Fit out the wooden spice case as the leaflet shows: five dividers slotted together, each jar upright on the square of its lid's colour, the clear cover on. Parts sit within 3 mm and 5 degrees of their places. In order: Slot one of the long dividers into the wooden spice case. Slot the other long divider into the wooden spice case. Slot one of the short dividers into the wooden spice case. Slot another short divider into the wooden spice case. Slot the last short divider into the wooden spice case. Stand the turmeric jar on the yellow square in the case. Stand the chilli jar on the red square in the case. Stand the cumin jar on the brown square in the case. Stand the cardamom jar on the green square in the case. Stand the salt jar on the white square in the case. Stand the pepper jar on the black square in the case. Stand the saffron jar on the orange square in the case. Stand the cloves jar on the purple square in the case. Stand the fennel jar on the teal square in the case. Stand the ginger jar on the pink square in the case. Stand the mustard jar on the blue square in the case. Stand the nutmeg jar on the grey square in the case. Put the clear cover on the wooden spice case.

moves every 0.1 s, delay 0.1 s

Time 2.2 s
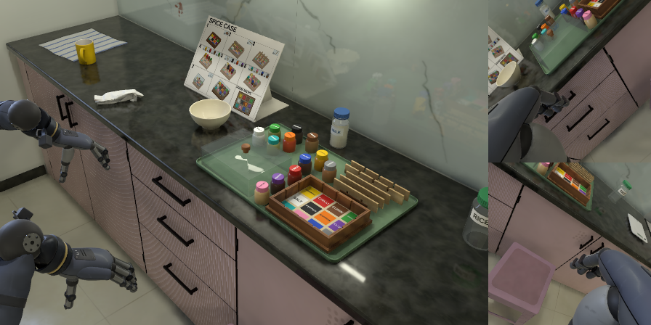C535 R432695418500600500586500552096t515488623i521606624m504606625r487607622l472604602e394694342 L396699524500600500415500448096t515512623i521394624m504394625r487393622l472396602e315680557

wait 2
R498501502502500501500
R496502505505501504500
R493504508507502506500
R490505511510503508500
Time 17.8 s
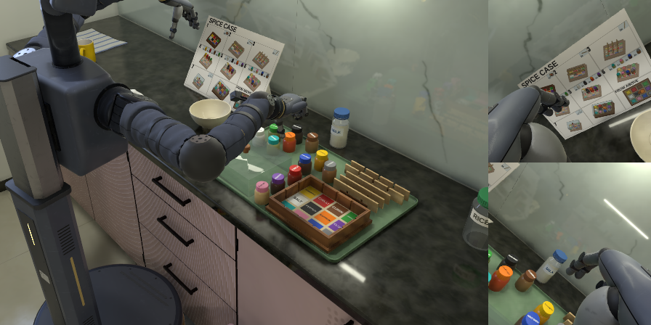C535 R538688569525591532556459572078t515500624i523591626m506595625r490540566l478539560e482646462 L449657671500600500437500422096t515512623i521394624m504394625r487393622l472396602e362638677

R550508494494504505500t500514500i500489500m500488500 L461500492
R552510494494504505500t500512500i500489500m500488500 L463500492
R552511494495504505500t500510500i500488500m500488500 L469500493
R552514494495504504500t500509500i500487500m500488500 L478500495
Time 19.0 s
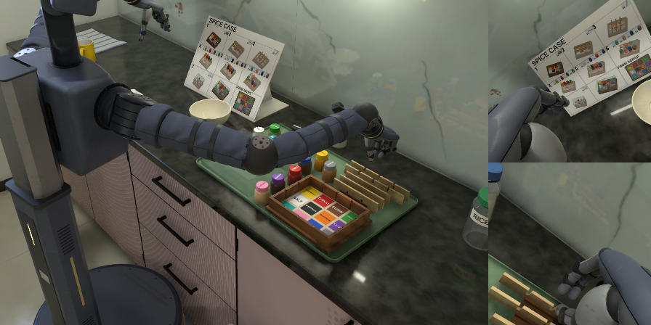C535 R599713561503600506574494567010t515534623i524558625m506559625r490540566l479539559e512671502 L426657666500600500437500422096t515512623i521394624m504394625r487393622l472396602e343640679

R507523499496502501500r500500501l500500501
R503513499 L499500500
R501505499499501500500
R500500500
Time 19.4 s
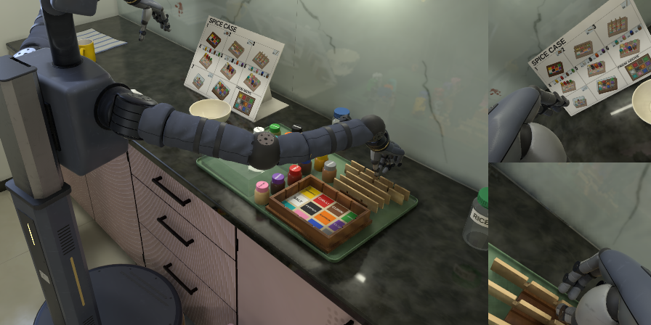C535 R603724560500600500576500565012t515533624i524561626m506560625r490540566l479539560e513675511 L426657666500600500437500422096t515512623i521394624m504394625r487393622l472396602e343641679

hold
hold
hold
R501503501
R502508502
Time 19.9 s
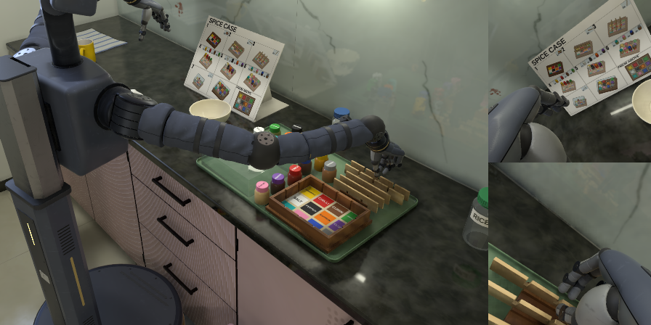C535 R603725560500600500576500565012t515533624i524561626m506560625r490540566l479539560e513675512 L426657666500600500437500422096t515512623i521394624m504394625r487393622l472396602e342641679

R501510502
R501510500
R500508499
R499506500
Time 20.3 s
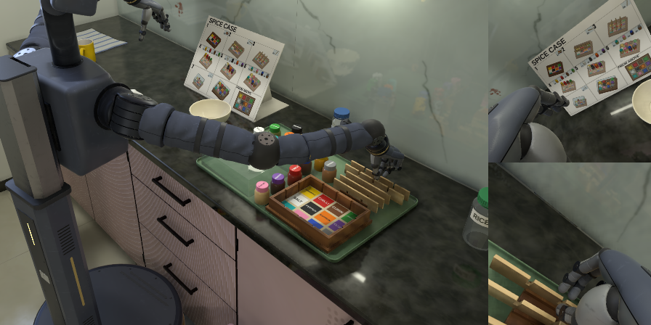C535 R604729561500600500576500565012t515533624i524561626m506560625r490540566l479539560e513676514 L426657666500600500437500422096t515512623i521394624m504394625r487393622l472396602e342641679

hold
hold
hold
R500500500
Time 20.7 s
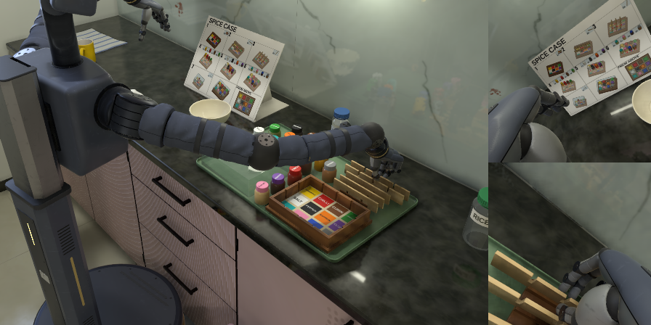C535 R604730561500600500576500565012t515533624i524561626m506560625r490540566l479539560e513677514 L426657666500600500437500422096t515512623i521394624m504394625r487393622l472396602e342641679

Rt500504500i500495500m500495500
Rt500505500i500494500
Rt500505500i500494500m500494500
Rt500505500i500494500m500494500
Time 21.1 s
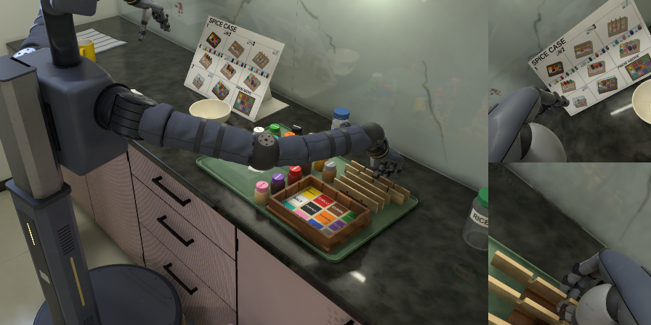C535 R604730561500600500576500565005t515536624i524557626m506556626r490540566l479539560e513677514 L426657666500600500437500422096t515512623i521394624m504394625r487393622l472396602e342641679

Rt500502499i499498499m500498499
Rt501508497i499496498m500497497r500500498l500500499
Rt501514495i498495497m500495496r500500497l500500497
Rt501515495i498494498r500500497l501500497
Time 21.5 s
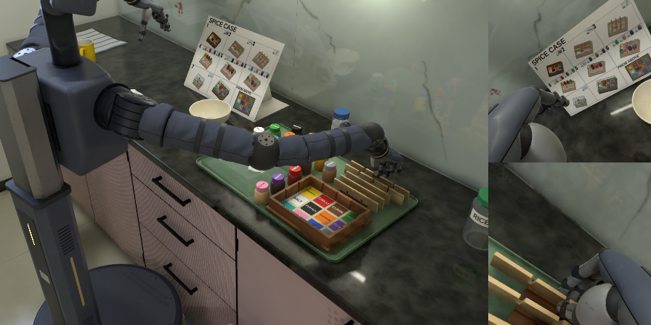C535 R604730561500600500576500565002t515538624i524554626m506554625r490540566l479539559e513677514 L426657666500600500437500422096t515512623i521394624m504394625r487393622l472396602e342641679

R500498500i498493497m499493497r500500497
R500493500r500500497l501501498
R499486499r500500497l501501498
R494477496r500500497l500500498
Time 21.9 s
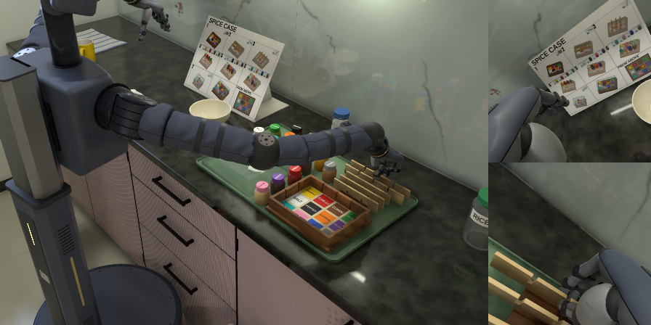C535 R604729561500600500576500565000t515539624i523554625m506554625r490540562l479539556e513676514 L426657666500600500437500422096t515512623i521394624m504394625r487393622l472396602e342641679

R487469491r500500497l500500498
R476470483499500501500
R467476477r500501498l500501498
R462482474499501502500
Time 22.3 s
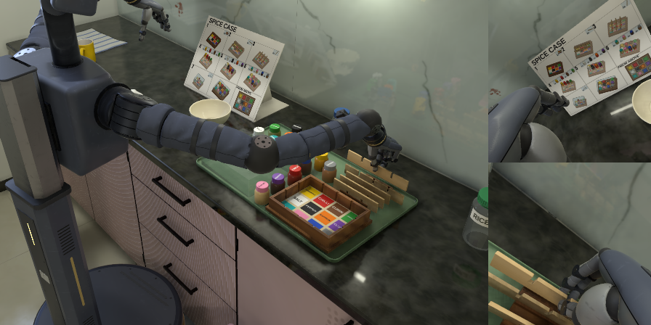C535 R598718557500600499576501565000t515539624i523554625m506554625r490540559l479540553e511672502 L426657666500600500437500422096t515512623i521394624m504394625r487393622l472396602e343641679

R459488473
R458493473499500502500r500501499l500501499
R458497472499500503500
R458501472499501503500e472471466
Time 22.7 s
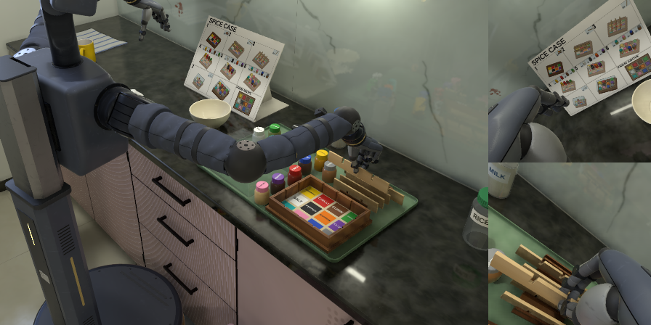C535 R580712545499600497577503564000t515539624i523554625m506554625r490541557l478541552e501661480 L426657666500600500437500422096t515512623i521394624m504394625r487393622l472396602e343641679

R460505473r499501499e471473471
R466510477500501502500
R473514481499500502500
R484513489
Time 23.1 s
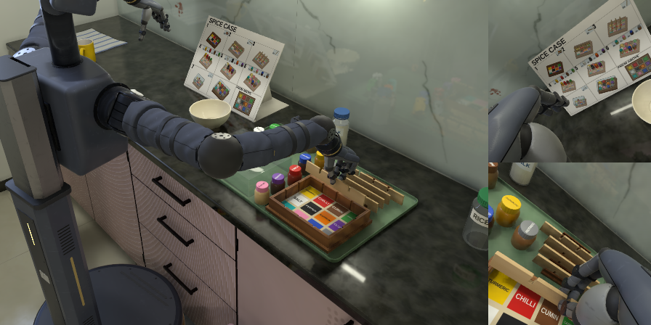C535 R563714533496600496578505563000t515539624i523554625m506554625r490542556l478542551e489648467 L425657666500600500437500422096t515512623i521394624m504394625r487393622l472396602e342640679

R493511496
R498507499
R500503500500500501500
R500500500
